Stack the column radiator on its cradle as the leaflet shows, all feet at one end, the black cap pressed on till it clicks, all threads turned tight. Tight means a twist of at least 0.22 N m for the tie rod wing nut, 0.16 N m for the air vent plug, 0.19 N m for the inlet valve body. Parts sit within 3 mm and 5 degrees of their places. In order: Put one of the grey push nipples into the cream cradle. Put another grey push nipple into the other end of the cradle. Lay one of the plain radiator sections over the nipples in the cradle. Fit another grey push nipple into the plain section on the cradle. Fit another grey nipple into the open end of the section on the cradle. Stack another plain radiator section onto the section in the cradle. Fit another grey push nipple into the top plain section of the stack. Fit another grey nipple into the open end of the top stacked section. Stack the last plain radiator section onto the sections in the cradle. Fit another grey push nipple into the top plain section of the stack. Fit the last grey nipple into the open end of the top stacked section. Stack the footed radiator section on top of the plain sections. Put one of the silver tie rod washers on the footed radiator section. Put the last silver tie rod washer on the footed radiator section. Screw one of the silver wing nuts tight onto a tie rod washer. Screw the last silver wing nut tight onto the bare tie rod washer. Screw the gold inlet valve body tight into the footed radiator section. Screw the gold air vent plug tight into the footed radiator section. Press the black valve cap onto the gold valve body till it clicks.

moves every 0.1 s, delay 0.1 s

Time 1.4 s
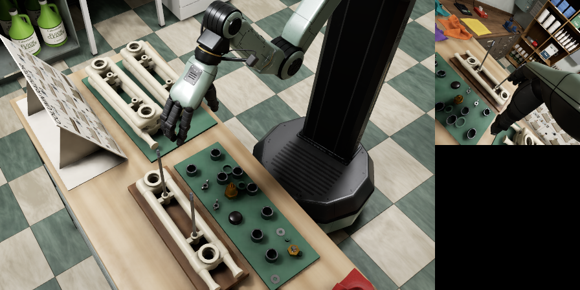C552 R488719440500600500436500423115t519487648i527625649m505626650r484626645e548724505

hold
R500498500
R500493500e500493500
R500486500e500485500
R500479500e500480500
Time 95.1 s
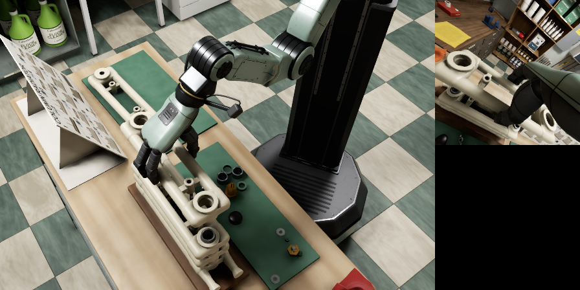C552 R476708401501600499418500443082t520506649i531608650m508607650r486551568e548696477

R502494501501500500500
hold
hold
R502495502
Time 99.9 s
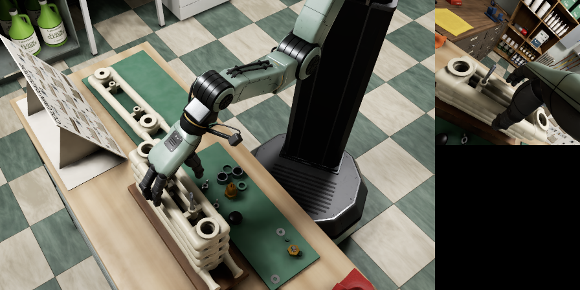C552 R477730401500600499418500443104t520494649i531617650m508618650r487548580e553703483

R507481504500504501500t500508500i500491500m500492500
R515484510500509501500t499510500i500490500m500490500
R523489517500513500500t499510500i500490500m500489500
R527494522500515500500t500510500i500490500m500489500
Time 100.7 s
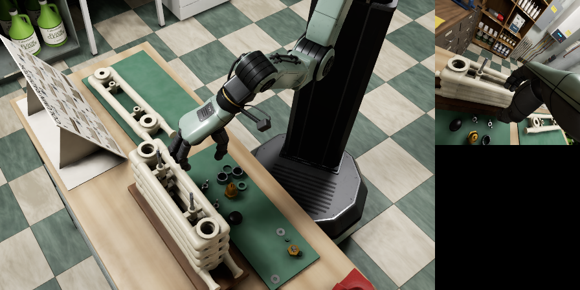C552 R493722415497600498403497475058t519516649i531592650m508594650r486548580e564709488

R517519522501518499500t500499500
R513526520501518499500t501511498i500492499m500492498r500500498
R511532518501518499500t500501500i500499500m500498500r500500499
R509534516501518499500t500502500i500499500m500499500r500500501
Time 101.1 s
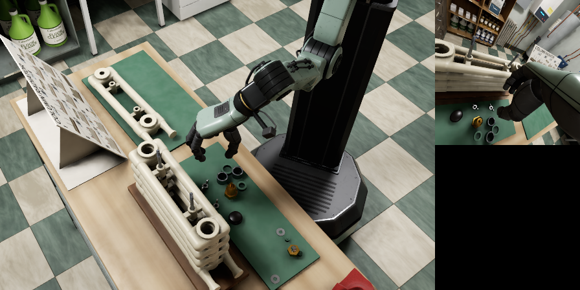C552 R500731425498600499400498502042t520524648i531585650m508585649r486549579e571713493

R508536515501517499500t499499500i500503500m500503500r500500501
R507537515500517499500t500501500
R506537515500517499500m500501500
R506537513500515499500
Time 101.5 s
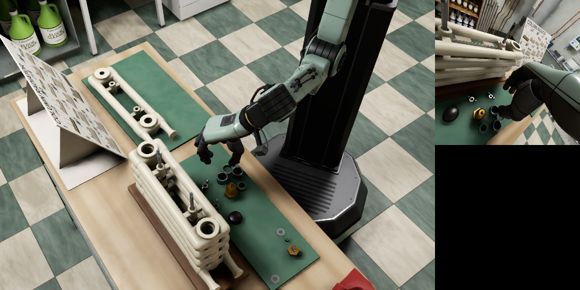C552 R503747431499600500404499529044t519524649i531587650m508588649r486548580e575715498

R505535510501512500500
R502528505501506500500
R501518502500502500500
R501508501
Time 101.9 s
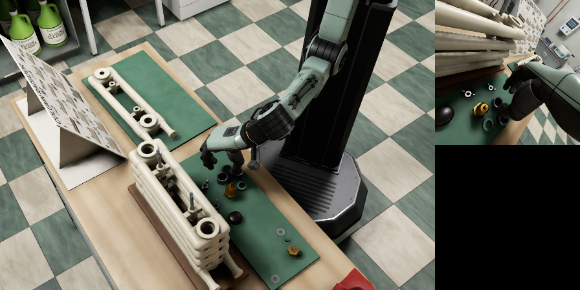C552 R505761435500600501409500542044t519525649i531587650m508588650r486548580e577716500

R500502500
hold
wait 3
R500500499
R500501498
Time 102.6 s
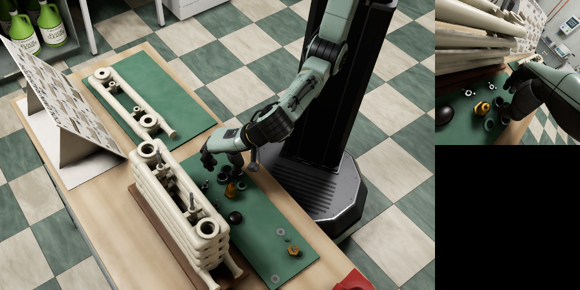C552 R505762435500600500409500542044t519525649i531587650m508588650r486548580e577716500

hold
hold
hold
R499509500
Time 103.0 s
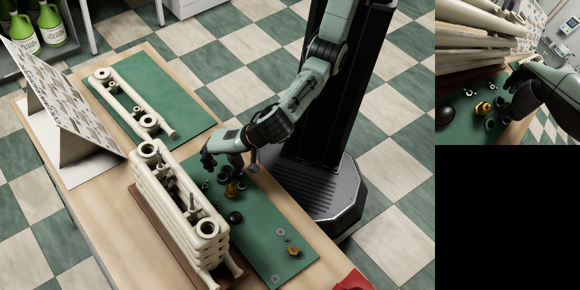C552 R505762435500600500409500542044t519525649i531587650m508588650r486548580e577716500

R499517500
R500519500
R500516500t500502500i500499500m500499500
R500511501t500505500i500496500m500495500
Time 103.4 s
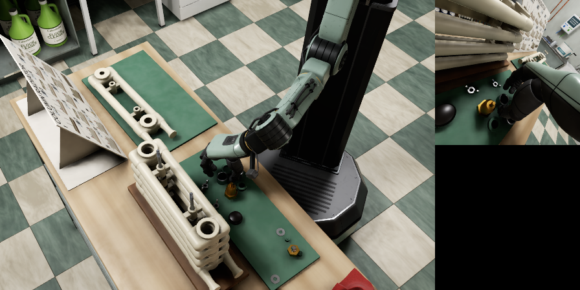C552 R505769434500600500409500542044t519525649i531587650m508588650r486548580e577716500

R500505501t500505500
Rt500505500i500496500m500495500
Rt500504500i500496500m500495500
Rt500504500i500496500m500495500
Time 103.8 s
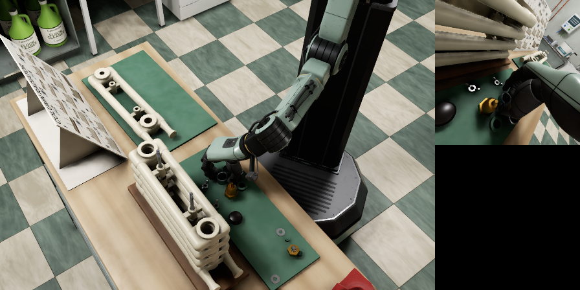C552 R505771435500600500409500542033t520531649i531583650m508582650r486548580e577716500

Rt500504500i500496500m500495500
Rt500504500i500496500m500495500
Rt500499500i500496500m500501500
Ri500496500m500501499
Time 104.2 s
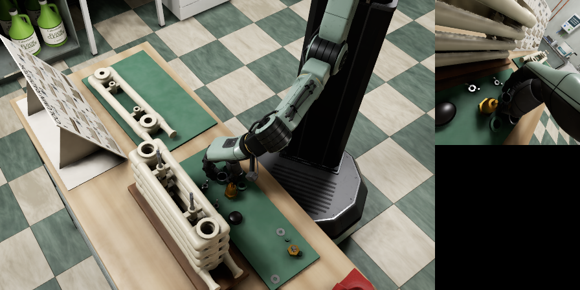C552 R505771435500600500409500542026t520533649i531578650m508578650r486548580e577716500

Rt500505499i500499500m500497499
Rt501513497i499497499m500493498r500500497
R500498500t501514497r500500496
R500489500500499499500t501514496i499495498m499493498
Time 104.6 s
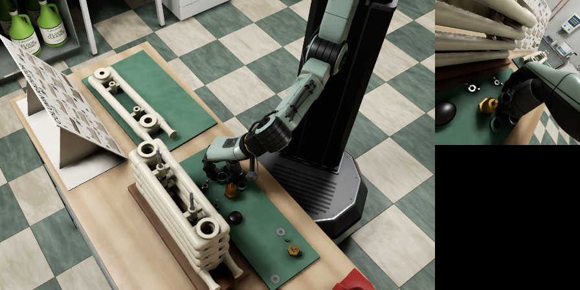C552 R505771435500600500409500542024t520534649i530577650m508577650r486549578e577716500

R500478499500497500500r500500497
R500466495500493500500r500500497
R501458489500488500500m500492497r500500497
R502457479500484500500t500514497i499494499r500501497
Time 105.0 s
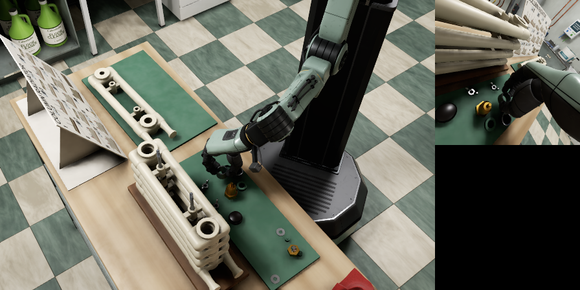C552 R505759433500600500406500535023t520535648i530577650m508577650r487549574e577716500

R503461469500482500500t500515496i499493498m500491497r500501497
R503464463500481500500t500517495i499492497m500490496r500501497
R504466461500481500500t501518495i499491498r500501497
R505467460500482501500i499492498
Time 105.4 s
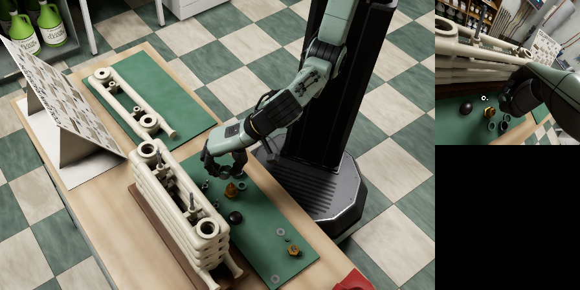C552 R506743419500600500400500508023t520535648i530577649m508577650r486550570e575714494

R505467460500482501500r500501498
R504467460500482500500
R503468459499481500500
R499471457499481500500
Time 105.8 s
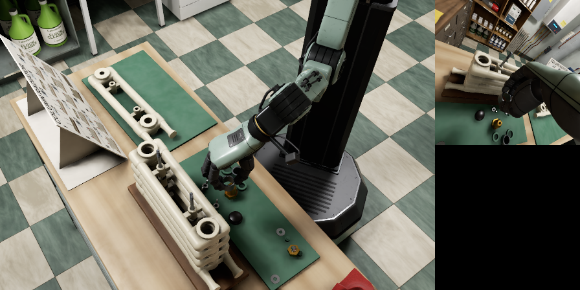C552 R508728402499600501402499480023t520535648i530577650m508577650r486551568e572709483

R494474457499482500500
R484479457499483500500
R476485459499484499500
R474494466499486498500
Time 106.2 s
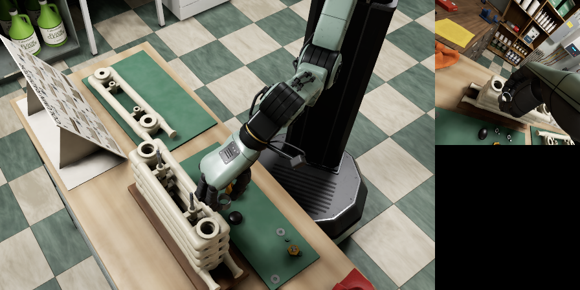C552 R504718382499600501411499454023t520535648i530577650m508577650r486551568e565700471

R476503475499489499500
R485510487499494500500
R494513496
R499510500
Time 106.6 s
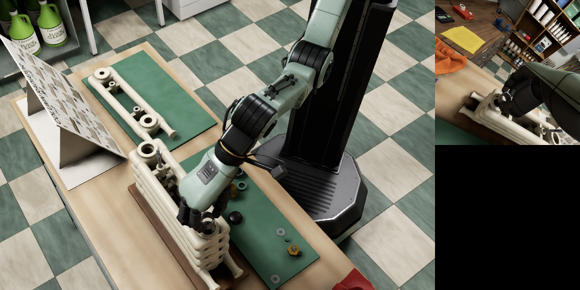C552 R496720373500600501418501442023t520535648i530577650m508577650r486551568e557692464

hold
R499501500499500500500
hold
hold
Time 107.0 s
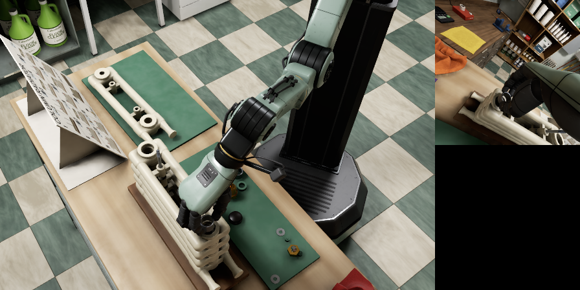C552 R496721373500600500418500442023t520535648i530577650m508577650r486551568e558693465

R501503501t500518495m500489496r500501500
R502505502
R502506502
R500505500
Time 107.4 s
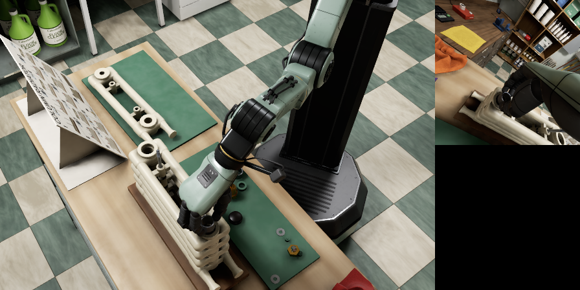C552 R496723373500600500418500443023t520535649i530576650m509577650r486552568e558694465

R500506500
R500506500
hold
hold
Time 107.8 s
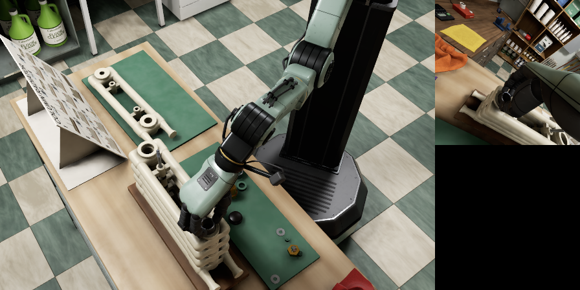C552 R496726373500600500418500443023t520535649i530576650m509577650r486552568e558694466

hold
R500501500t500509498i500496499m499494498
Rt501500500i500499500m500499500
Rt500499500i500501500m500501500
hold
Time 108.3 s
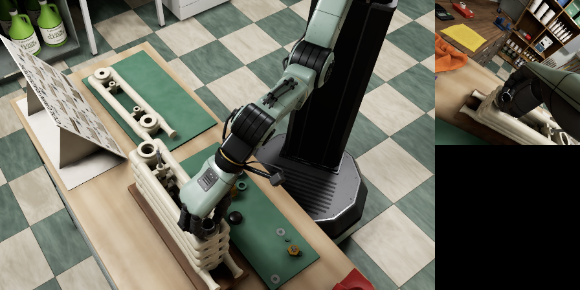C552 R496726373500600500418500443024t520534649i531577650m508577650r486552568e558694466

Rt500500499i500501500m500501500
R501498501t500501500m500499500
R502490503t500498500i500503500m500503500
R505482506500499500500t499494500i500507500m500508499r500499503
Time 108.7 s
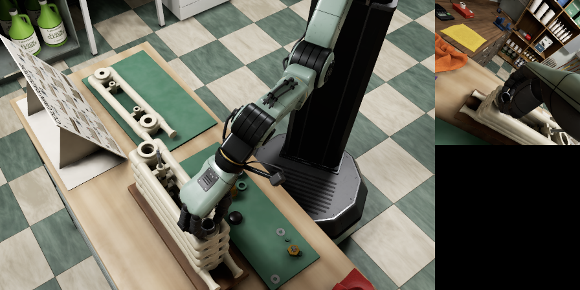C552 R496726373500600500418500443027t520532649i531578650m508579650r486552568e558694466

R514482517500497501500t499492500i500509500m500509500r500499506
R524489530501496501500m500506500r500499506
R527500540501495501500r500499506
R524511545500494500500r500498505
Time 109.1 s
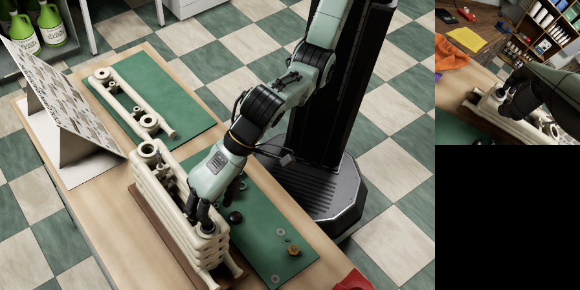C552 R502719381499600500420499440042t519526649i531587650m508587650r486551573e562699471

R518522548500495499500r500498505
R512527548501495499500
R509531546501495499500
R508532545501495499500
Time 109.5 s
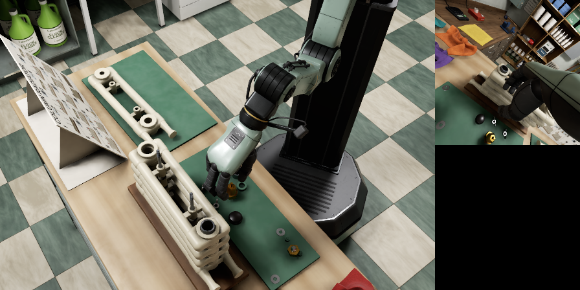C552 R510727401498600499425498433044t519525649i531588650m509588650r487548579e570711490

R507533546501495499500
R506533545501496499500
R506533544501496499500
R506534543501495499500
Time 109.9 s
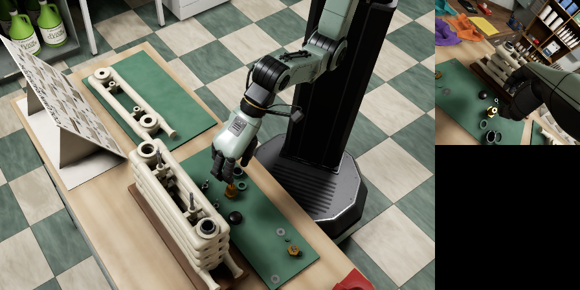C552 R513741421499600500430499428044t519525649i531588650m509588650r487548579e579718509

R506535539500496499500
R505535532500497500500
R503530519
R501524508501499500500
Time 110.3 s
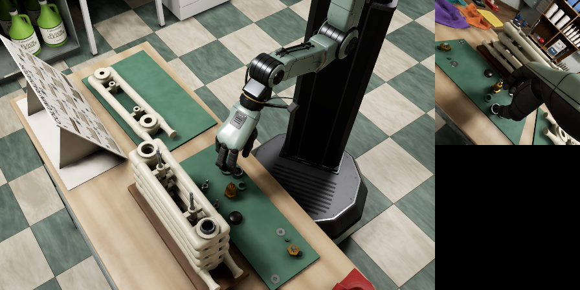C552 R515756438500600500435500424044t519525649i531588650m508588650r487548579e590720523

R500513502
R500504500
hold
hold
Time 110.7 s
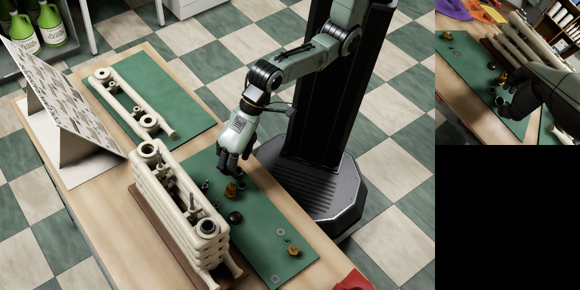C552 R516762440500600500436500423044t519525649i531588650m508588650r487548579e592720525

R500509500
R500518499
R500520500
R500516500t500502500i500498500m500498500
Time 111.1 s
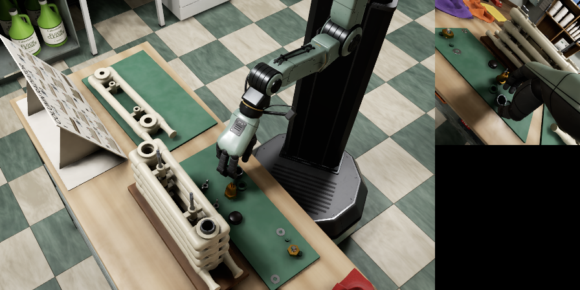C552 R516766440500600500436500423044t519525649i531588650m508588650r487548579e592720526

R500510500t500505500i500495500m500495500
R500504500t500505500i500495500m500495500
Rt500505500i500495500m500495500
Rt500504500i500495500m500495500
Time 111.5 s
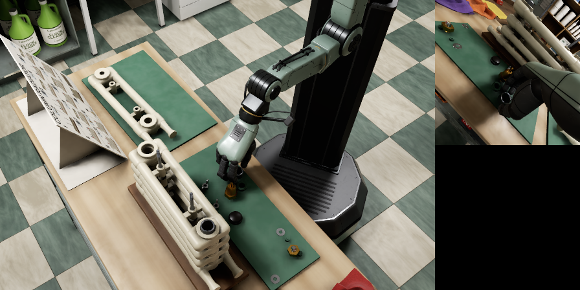C552 R516771440500600500436500423036t519529649i531584650m508584650r487548579e592720526

Rt500504500i500495500m500495500
Rt500504500i500495500m500495500
Rt500504500i500495500m500495500
Rt500501500i500499500m500499500
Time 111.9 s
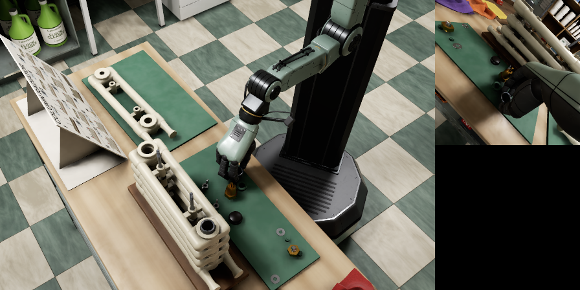C552 R516771440500600500436500423026t520533649i531578650m508578650r487548579e592720526

Rt501508498i499497499m499497498r500500499
Rt501515496i499494498m499494497r500500496
Rt502520494i499491497m499491496
R500498500t501518495r500500496
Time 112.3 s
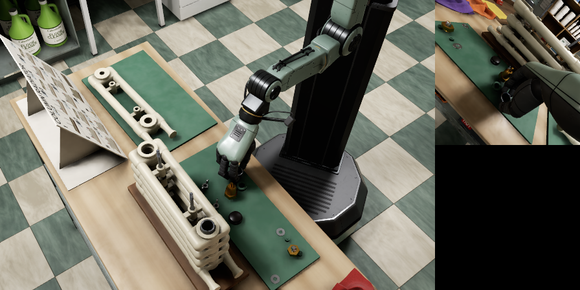C552 R516771440500600500436500423024t520534649i531577650m508577650r487548578e592720526

R499489500t501518495i498490497m500490497r500500497
R495477500499501500500r500500497
R486467499499502500500r500501497
R477460499500504500500r500501497
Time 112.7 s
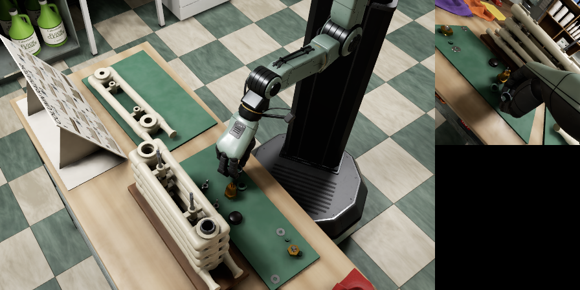C552 R515766440500600500435500424022t520535648i531576650m508576650r487548573e592720526

R470457498501505500500
R466457496501505500500r500501497
R465457496500505500500
R465458496500505500500
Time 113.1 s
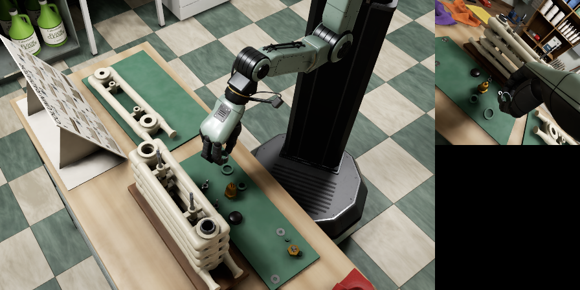C552 R503748439500600500431500428022t520535648i531576650m508576650r487550570e582719517

R464459496500505500500r500502499
R463459494501505500500
R460463493501506500500
R457467491500506501500
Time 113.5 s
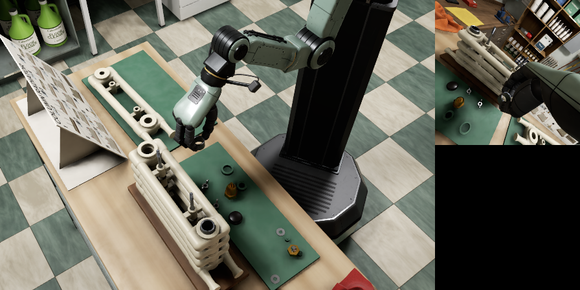C552 R487730437500600500425500434022t520535648i531576650m508576650r486552568e566715506

R455473488500505501500
R454480487500504500500
R458490487500504500500
R465499489500504501500
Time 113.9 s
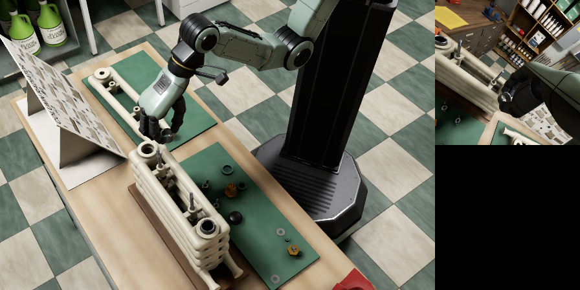C552 R467718431500600500420500440022t520535648i531576650m508576650r486552568e548706495

R479508494
R492513498
R499510500
R501504500
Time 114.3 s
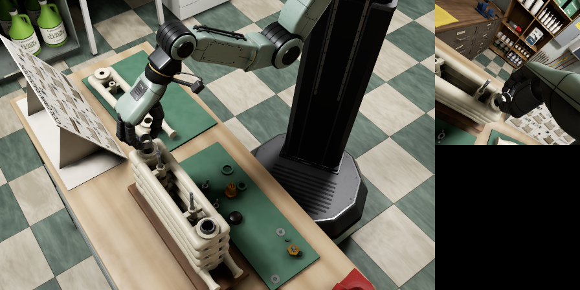C552 R457721428501600500418501442022t520535648i531576650m508576650r486552568e543701492

hold
hold
R501502499
R501505499
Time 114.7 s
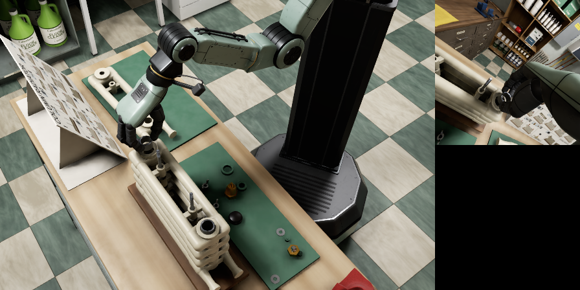C552 R457722428500600500418500442022t520535648i531576650m508576650r486552568e543702493

R501506500
R500506500
R500506500
R500506500
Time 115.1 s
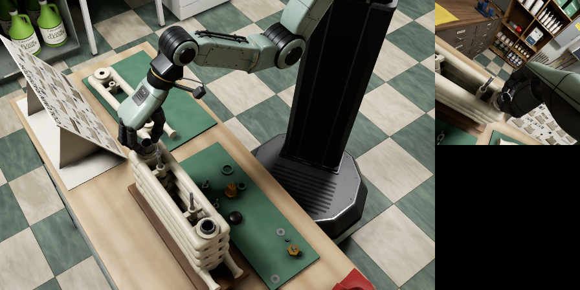C552 R457724428500600500418500442022t520535648i531576650m508576650r486552568e544703493

hold
R501503500
Rt500519494m500491496
hold
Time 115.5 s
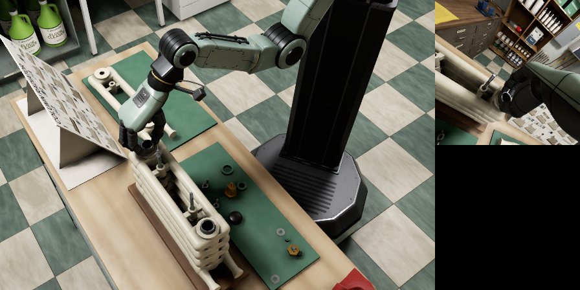C552 R457726428500600500418500442022t520534649i530576650m508576650r486552568e545703493

R500499500t500514496i499493498m500493497
Rt501505499i500498499m500497499
R500500500t501500500i500501500m499500500
Rt501499500
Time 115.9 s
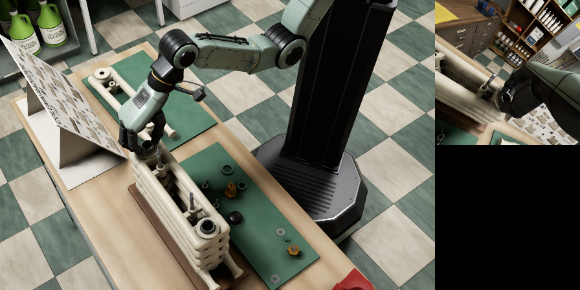C552 R457726428500600500418500442023t519534648i531576650m508576650r486552568e545703493

Ri500501500m500501500
Rt500499500i500501500
Rt500498500i500503500m501503500
R500493501t500494500i500507500m500509500r500498503
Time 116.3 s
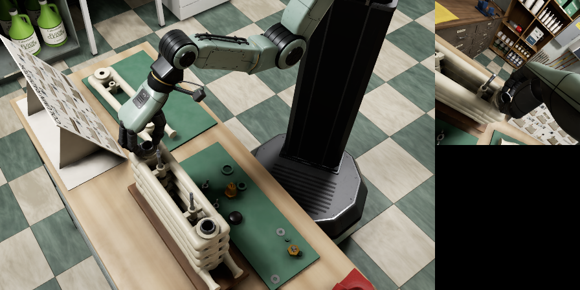C552 R457726428500600500418500442027t519532649i531578650m508578650r486552568e545703494

R499488503t500499500i500502500m500503500r500498505
R495488510t500497500i500503500m500503500r500499506
R491493519t500496500i500505500m500504500r500499507
R488499528t500492500i500509500m500508500r500499506
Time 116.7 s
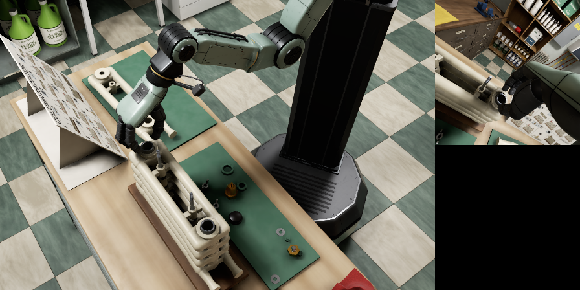C552 R456722430499600500418500442035t519529649i531582650m508583650r487550572e543702494

R486506535t500490500i500510500m500510500r500499505
R486512538500499500500t500489500i500511500m500511500
R487515538500498500500t500488500i500511500m500511500r500499501
R487516538t500488500i500511500m500511500
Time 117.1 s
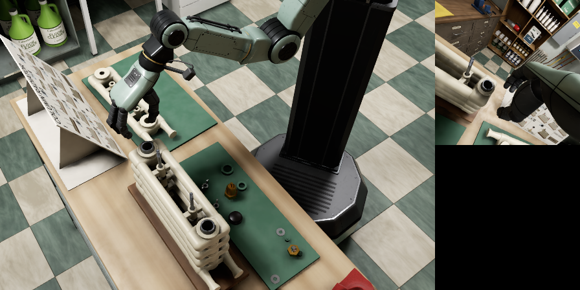C552 R450724444499600500419500442057t519518649i531594650m508594650r487549579e542704500

R487517538500499500500t500489500i500511500m500511500
R487517538500499500500t500489500i500510500m500511500
R487517538500499500500t500489500i500510500m500511500
R488518539500499500500t500489500i500510500m500510500
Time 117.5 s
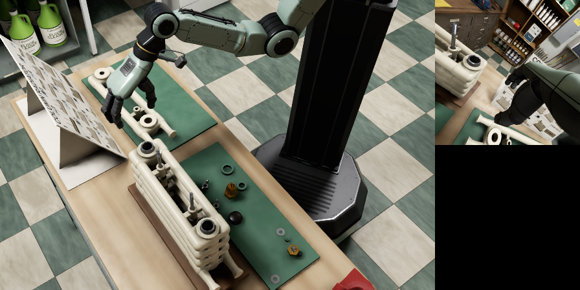C552 R444732463500600500420499440090t519502649i531610650m508611650r487548579e542706510

R488517539500499500500i500508500m500507500
R488517538500499500500
R488517538501499500500m500502499
R487517538501499500500
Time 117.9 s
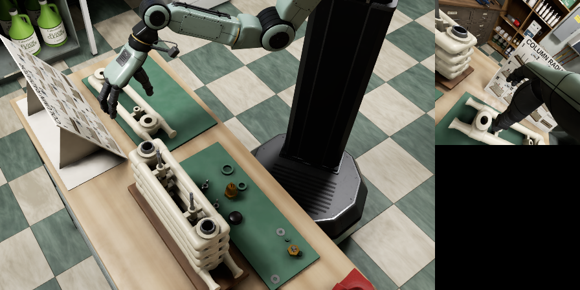C552 R439739478500600499421500438108t519493649i531620650m508619650r487548579e541706516

R487517538500499500500
R488519537500499500500
R488519536500499501500
R490520530500499501500
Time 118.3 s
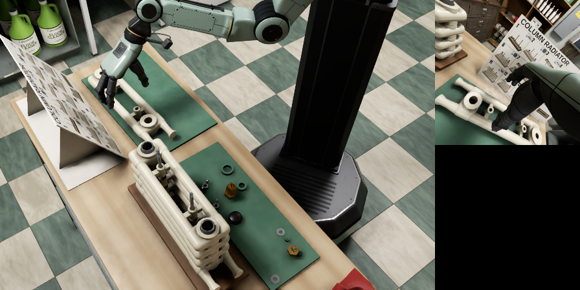C552 R433747494501600500422500437108t519492649i531620650m508620650r487548579e538705522

R493522523
R497520512501500500500
R499515504
R500507500
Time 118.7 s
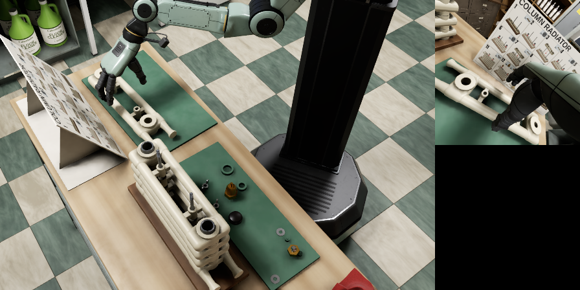C552 R430756504501600499423500436108t519492649i531620650m508620649r487548579e536703526

hold
R500500500
R500500500
R500501500
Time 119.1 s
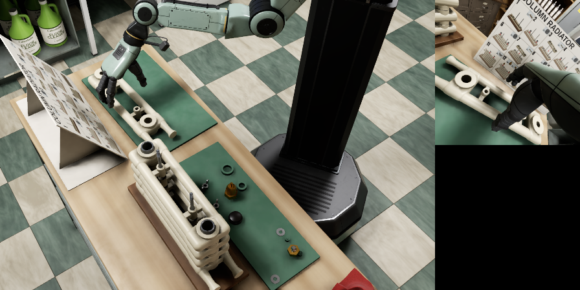C552 R430758505500600500423500436108t519492649i531620650m508620649r487548579e536703526

R500509500
R500519500
R500523499
R500523499
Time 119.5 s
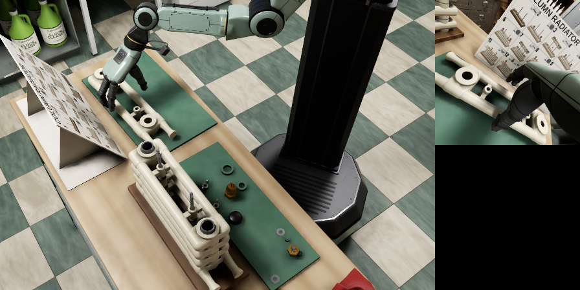C552 R430764505500600500423500436108t519492649i531620650m508620649r487548579e536703526

R500522500
R501518500
R501510500
hold
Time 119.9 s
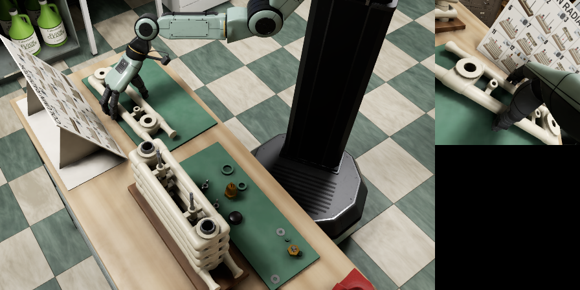C552 R430773504501600500423500436108t519492649i531620650m508620649r487548579e535703526

R500500500
Rt500501500i500499500m500498500
Rt500505500i500495500m500494500
hold
Rt500504500i500496500m500494501
